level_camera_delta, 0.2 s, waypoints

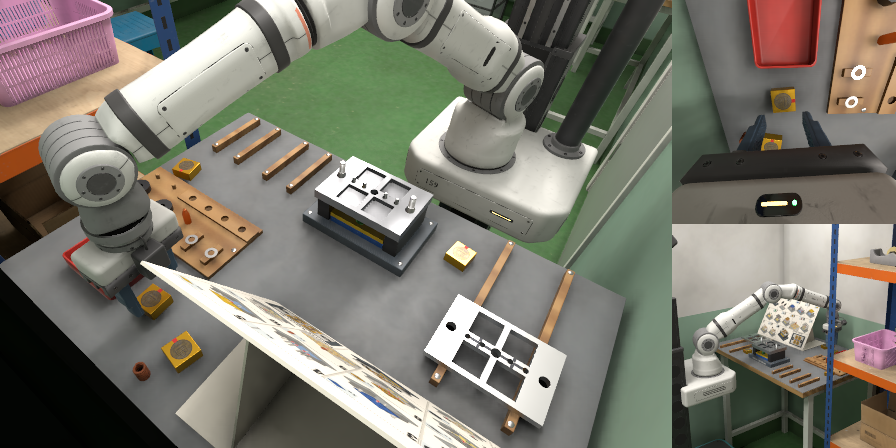R -221 490 313, 0 100 0, 53 0 85, 52. Camera 545, 4 74 67, 100 -6 0

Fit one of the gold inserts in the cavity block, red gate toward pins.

R501521500500500500500
